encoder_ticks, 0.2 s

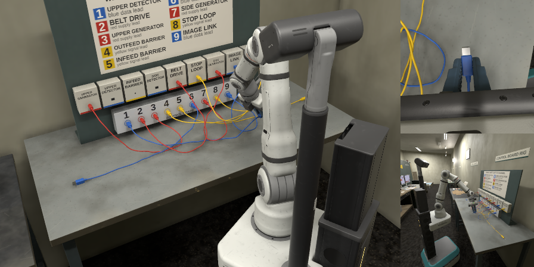R joints 43 10 124 -44 39 93, 330 -382 112, -11 -49 -87, -98 21 0, 15. Torso joints 428. Base. Camera -336 871 936, 52 -66 -54, -81 -59 -6
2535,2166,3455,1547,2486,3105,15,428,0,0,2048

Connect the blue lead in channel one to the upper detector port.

2462,2109,3512,1555,2486,3105,0,428,0,0,2048
